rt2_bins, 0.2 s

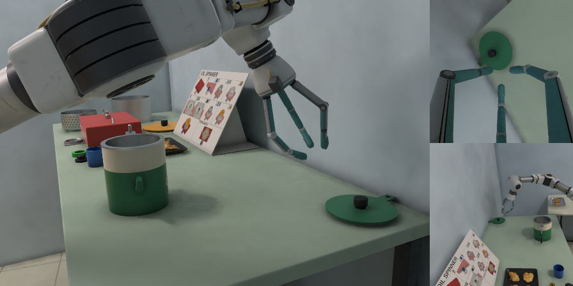R 818 -246 141, 46 -15 -87, -43 83 -37, 38, tips 0 -26 199, 22 13 199, -22 12 199. Base. Camera 350 -849 342, 37 90 -24, 92 -40 -4

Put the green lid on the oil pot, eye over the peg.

0 154 110 109 104 143 130 197 128 128 128 128 128 128 128 128 128 128 128 128
